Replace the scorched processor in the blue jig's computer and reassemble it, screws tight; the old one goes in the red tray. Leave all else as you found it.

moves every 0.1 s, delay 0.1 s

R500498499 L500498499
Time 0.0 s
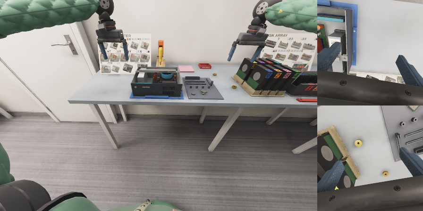C541 R615552401500600500401500516110e670515288 L444548398500600500401500516110e342511325

B502502500
B506507500
B512515500
B518523500
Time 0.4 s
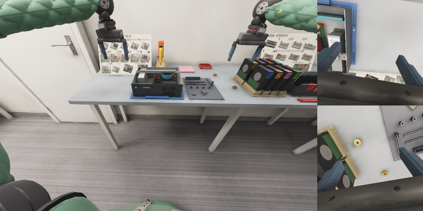C541 R615552401500600500401500516110e669515289 L444547398499600500401499516110e341511326

B523530500
R497499500 L497501500 B527535500
B531539500
B534543500
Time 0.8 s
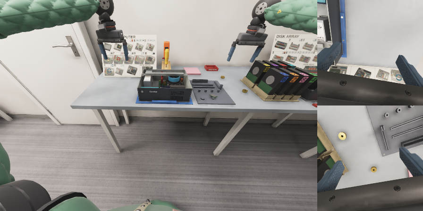C541 R615553401500600500401500516110e672515287 L444548398500600500401500516110e344511323

B535544500
B536544500
B533542500
B531539500
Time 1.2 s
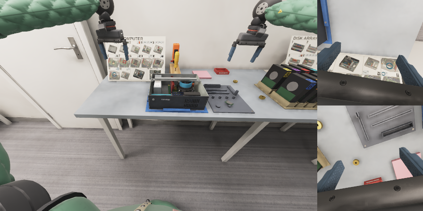C541 R615553401500600500401500516110e672515286 L444548398500600500401500516110e344511323

B527534500
B523529501
B518522500
B512515500
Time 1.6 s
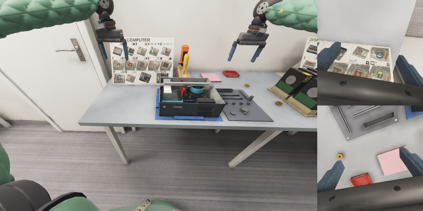C541 R615552400500600500401500516110e672515286 L444548398500600500401500516110e343510323

hold
hold
hold
hold
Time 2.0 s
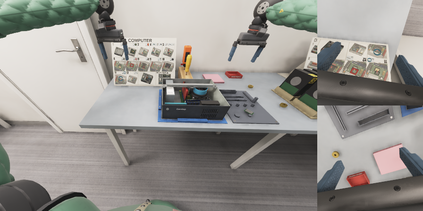C541 R615552400500600500401500516110e671515287 L444547397500600500401500516110e342510325

hold
R493499498500504500500 L506499503
R486497493500509500491 L515496504500500500496
R473496486500516500500 L529492508500499500500
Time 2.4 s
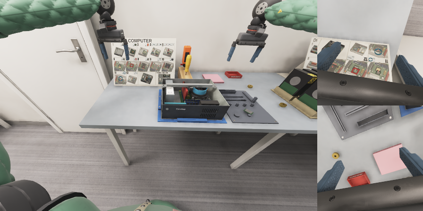C541 R613552400500600500402500522110e670515288 L447548399500600500401500516109e344510327

R462496481500523500483 L540490512500499500495e535484528
R452495478500529500500 L549489516500499500500
R450495477500531500492e488486510 L551489517501498500496
R447495476500532500500e486483511 L553488518
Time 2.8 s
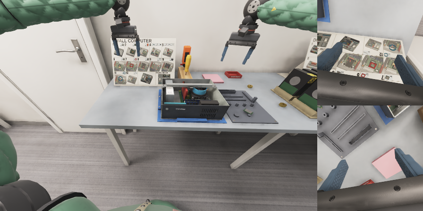C541 R597551393500600500414500552085e668512289 L462544404499600499401499514100e354504335

R447494475500532500492e485483512 L553488518500498500497
R447495475500532501500e483484514 L553488517
R447495476500533501492e481483515 L554489518500498499497
R446495476500533500500e478481517 L554488518
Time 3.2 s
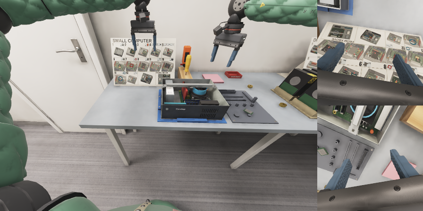C541 R573550382500600500451500587069e661502293 L487539413499600499401499511094e379496348

R447494476500532500493e477480517 L553488518501498499497
R450495477500530500500e477481516 L552488517
R454495479500528501500e476482515 L554488518501499500496
R468497485500521501500 L552489518501498500500
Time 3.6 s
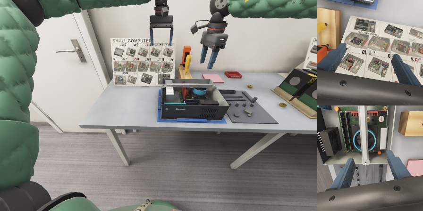C541 R552548374501600500493500600062e652492297 L510535420500600499400500509087e402492356

R479497490500513501500 L553489518501498500497
R490498494500506500500 L553488518e564502515
R497498498500502500497 L552489518500499499500e565502511
R499498499500500500497 L549489517500498499500e564504509
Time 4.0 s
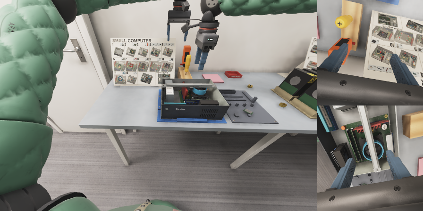C541 R546548371500600500505500600062e649490298 L529531427500600500400500507084e420492360

R499498499500500500497 L543490515501498500496e560507507
L531492510501499500500e547508505
L519494506e533508503
L508496503
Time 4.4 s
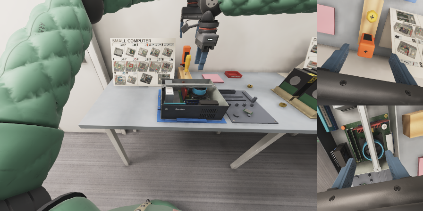C541 R546548371500600500505500600059e649489298 L546528433500600499400500505080e441491361

hold
hold
R499499499
hold
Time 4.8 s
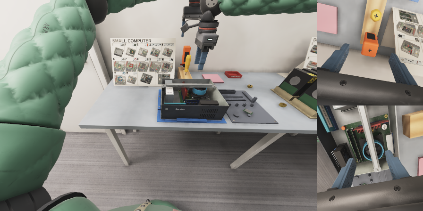C541 R546548371500600500505500600059e649489299 L547528433500600500400500505080e444492361

hold
R498498499 L498498498
L497497498
R497497498
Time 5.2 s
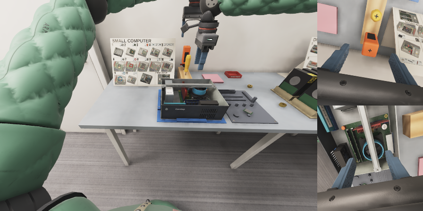C541 R546548371500600500505500600059e649489299 L547528433500600500400500505080e444492361

hold
R499498499 L498498498
hold
R498500499500500500494
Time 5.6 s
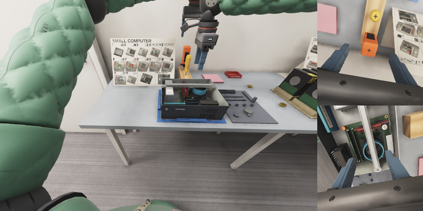C541 R546548371500600500505500600059e649489299 L547527433500600500400500505080e444491361

R495505499
R492512500500499500476
R488523501
R485534501e492514518
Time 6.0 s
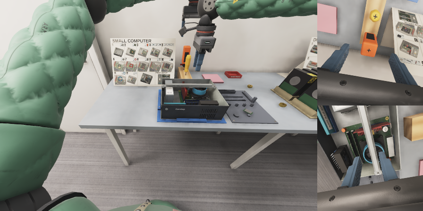C541 R544551371500600500505500600035e648490300 L547527433500600500400500505080e443491361

R488542501e493517519
R493542500e497519516
R497533499e500517512
R499522499
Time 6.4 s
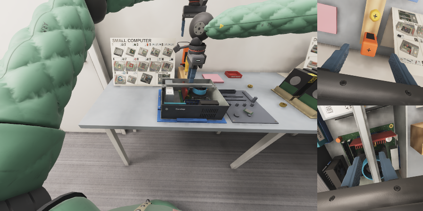C541 R540568372500600500504500600035e646495306 L547527433500600500400500505080e444491361

R499511499
R498505499
hold
R499499499
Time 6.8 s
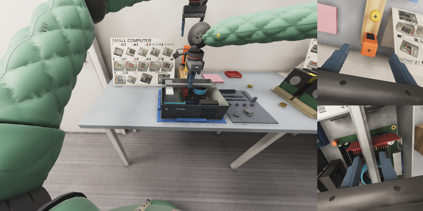C541 R540573372500600500505500600035e646498307 L547527433500600500400500505080e443491361

R499498499500500500465
hold
hold
R499499499
hold
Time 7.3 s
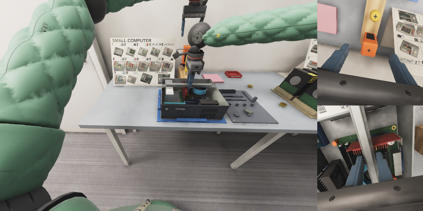C541 R540573372500600500504500600013e646498307 L547527433500600500400500505080e443491361

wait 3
R499496500
R499493500
R499491500
R499488500
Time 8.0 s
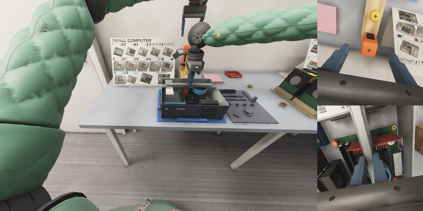C541 R540572372500600500505500600013e646498307 L547527433500600500400500505080e444491361

R499493499
hold
hold
hold
R500492500
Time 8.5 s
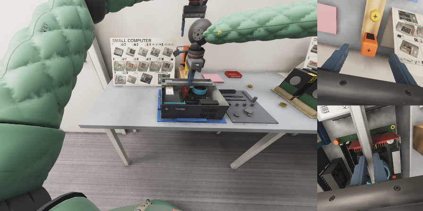C541 R540570372500600500505500600013e646497307 L547527433500600500400500505080e443491361

R504485501
R516481507e507500493
R530482513e513504489 L499498499
R542489519e518511488
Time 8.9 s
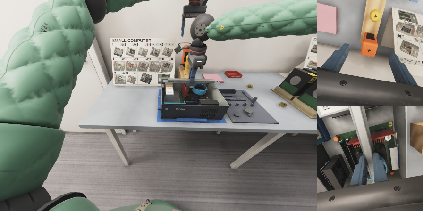C541 R543566373500600500504500600013e648496305 L547527433500600500400500505080e444491361

R549497522e520516489
R550504524e518518491
R550506524e517519492
R550506523e515518493
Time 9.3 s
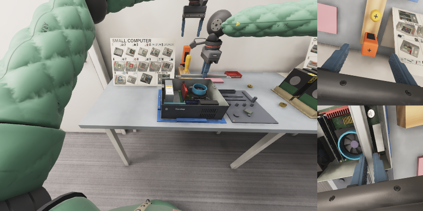C541 R562565382500600499505501600013e656500298 L547527433500600500400500505080e443491361

R551506523e514517493
R550506523e511516495
R550507523e509516497
R551509524e508517499
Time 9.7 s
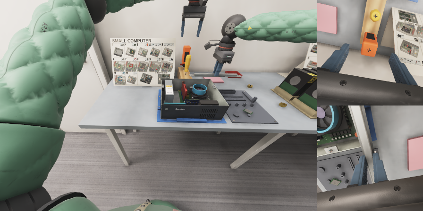C541 R586569393500600499504501600013e664508292 L547527433500600500400500505080e443491361

R549514523e506517501
R545523521e505520504
R537532517e504522506
R526540512e502522509
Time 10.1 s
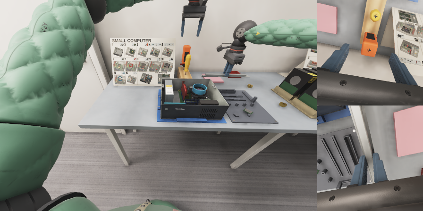C541 R607577402500600499505501600013e667514291 L547527433500600500400500505080e443491361

R515543507e500522511
R506536503e499519510
R501523500501500500500e498514509
R499513499
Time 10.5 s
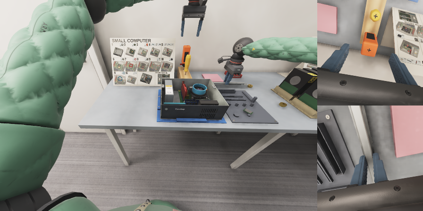C541 R613592405500600499504501600013e668520292 L546527433500600500400500505080e443491361

R499505499501500500521
hold
R499499499
hold
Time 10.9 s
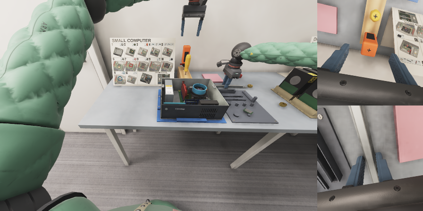C541 R613596405500600500504500600033e669521292 L546527433500600500400500505080e443491361

hold
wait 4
R498497499
hold
hold
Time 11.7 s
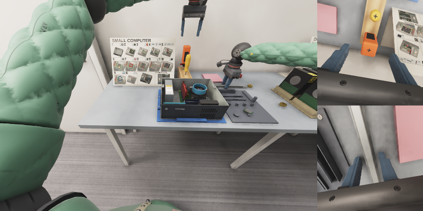C541 R613596405500600500504500600034e668521292 L546527433500600500400500505080e443491361

hold
R499492499
R499484499
R495470497
R489460493500500500509
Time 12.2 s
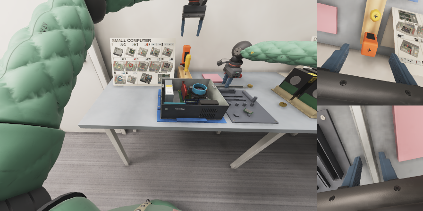C541 R612592405500600500504500600034e668519291 L546527433500600500400500505080e443491361

R478457486e493484503
R468461480500500500522e492482503
R459468475
R455477473500500500511
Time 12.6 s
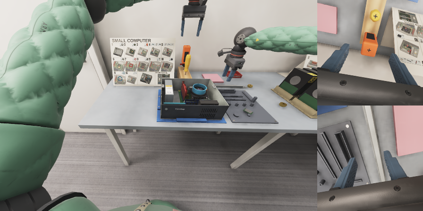C541 R602576399500600501504499600056e667512289 L546527433500600500400500505080e443491361

R454482472
R452484471499500500511e489489510
R452486471e487487511
R452485471500500500514e487488511
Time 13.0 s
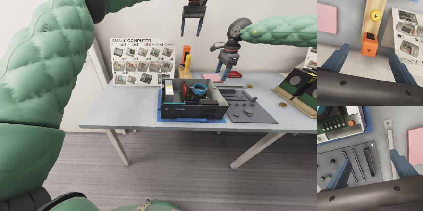C541 R586570389500600501504499600078e665508290 L547527433500600500400500505080e443491361

R452487471e487490512
R452491471500499501508e485490514
R456501473
R462512477499500500500
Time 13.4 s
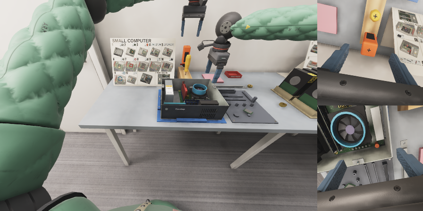C541 R564566377500600501504499600100e659501294 L547527433500600500400500505080e443491361

R475526484
R486536492e495515516
R495536497e499517512
R498528498e499515510
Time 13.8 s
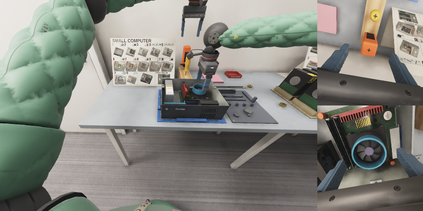C541 R556578371500600500504500600100e657504299 L547527433500600500400500505080e444491361

R499515499e500511507
R499507499e499507506
hold
hold
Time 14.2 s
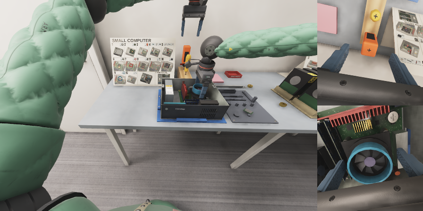C541 R555584371500600500504500600100e657506300 L547527433500600500400500505080e443491361

R499499500500500500460
R499499499500500500460
R499499499500500500460
R499498499501500500490
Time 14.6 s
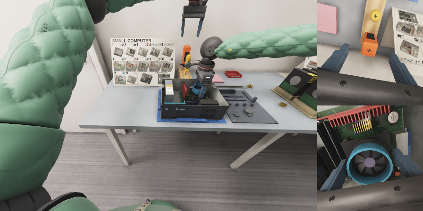C541 R555584371500600500504500600085e657506300 L547527433500600500400500505080e443491361

R499498499501500500490
R499498499500500500490
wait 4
R499496500
R499493499
R499490499
R499488499
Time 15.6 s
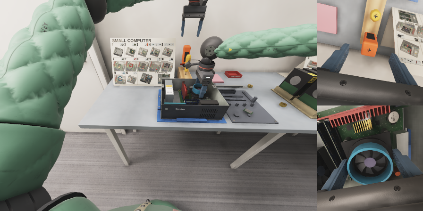C541 R555584371500600500504500600085e657506300 L547527433500600500400500505080e443491360

R499488499
hold
hold
hold
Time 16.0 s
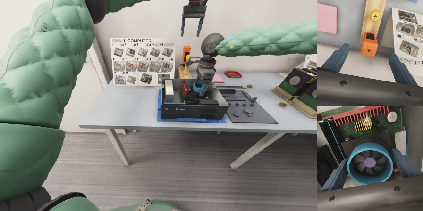C541 R556581371500600500504500600085e657505300 L547527433500600500400500505080e443491361

hold
hold
R499492499 L498500502500500500496
R500484499 L498504507500500500490
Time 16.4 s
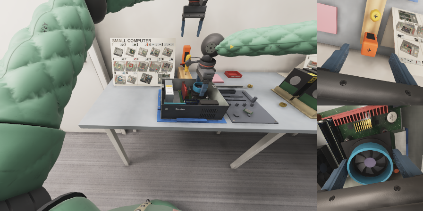C541 R555581371500600500504500600085e657505300 L547527433500600500400500505080e443491361

R502472500 L498511511
R507462500e501490492 L498519512
R519460500e507491485 L498531508500499500500
R531465501e514498480 L498538503
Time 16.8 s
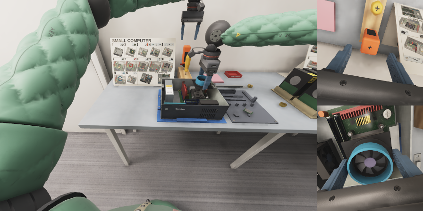C541 R559568371500600500504500600085e659500294 L547535438500600499400500505070e445496363

R543477503e520508478 L499541500
R550491503e522514477 L499538500
R553501504e522518478 L499528500
R553505504e521518478 L498520499
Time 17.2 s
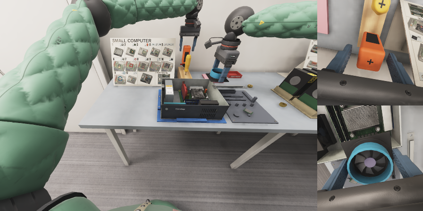C541 R579563373499600500504500600085e668504283 L546551439500600499400500504070e442503366

R551507503e519519480 L499510498
R552507503e519521480 L498506498501500499460
R552508503e517520481 L499502499501500499460
R552508503e514517482 L499500499500500500460
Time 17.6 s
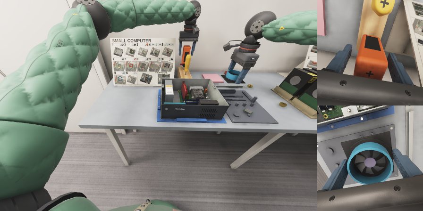C541 R598566374499600500504500600085e674510275 L546555439500600500400500504063e441504367

R553508503e513517483 L499499499500500500460
R552507503e511516485 L498499499500500500490
R552507504e510515486 L498499499500500500490
R552508504e509515487 L498499499500500500490
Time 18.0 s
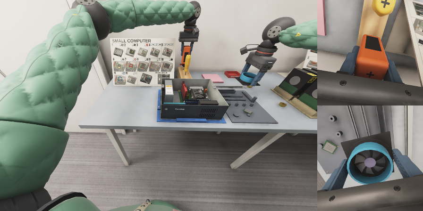C541 R621570376500600500504500600085e680517265 L546555439500600500400500504042e440504367

R551509504e507513490
R551513503
R547520503 L498495499
R541527502 L498488499
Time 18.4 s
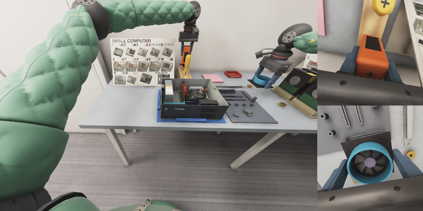C541 R644577377499600500504500600085e685524257 L546555439500600500400500504042e440504367

R531534502 L498476499e514496498
R519535500 L499467499e517492496
R508528499 L499461498500500500500e519491496
R502519499 L499463498e519494497
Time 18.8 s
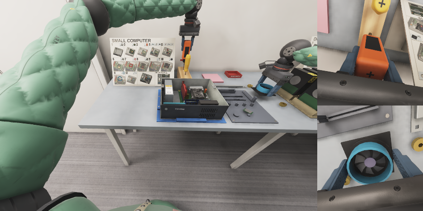C541 R654591378500600499504501600085e686529255 L546546439500600500400500504042e441501365

R499510500 L498472499e517497498
R498505499501500500515 L498482500
L498491500
R499498499500500500500
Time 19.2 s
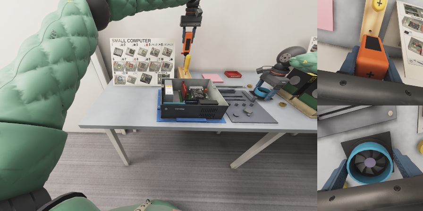C541 R654595378500600500504500600099e687531255 L546536439500600500400500505042e443496364

hold
hold
hold
hold
R499492499 L499492499
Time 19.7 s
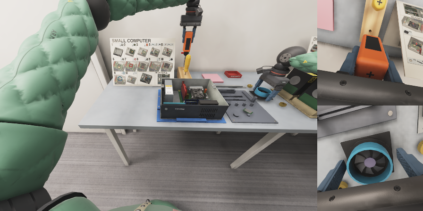C541 R654595378500600500504500600100e687531255 L546536439500600500400500505042e443496363

R499484499e497494507 L499483499
R498471499e496489507 L499469498
R495463498501500500496 L498457498
R485461495503497500500 L498448498e528488492
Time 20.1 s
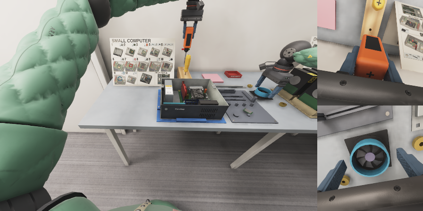C541 R653586378500600501504499600100e686527254 L546526439500600500400500504042e446493361

R475465493505492500480 L499445496e532487491
R466471493513482501500 L501446489e529486489
R460479493519474503464 L503455481500503500500e522488490
R453481491523469506500 L504467478500515500500e514493494
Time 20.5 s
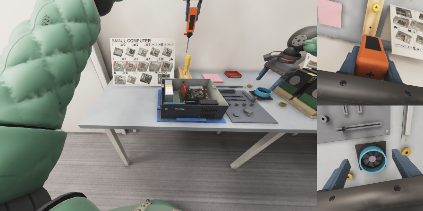C541 R643575376498599513487487598072e687526251 L546507436500600500400500505042e451486358

R447482490523468508485 L503482478500529500500e508500500
R443483489522468511500 L503493479500536500500e504506503
R440483488520468513484 L503497478500539500500e500506502
R439482486518468516500 L505499474500540500500e499508504
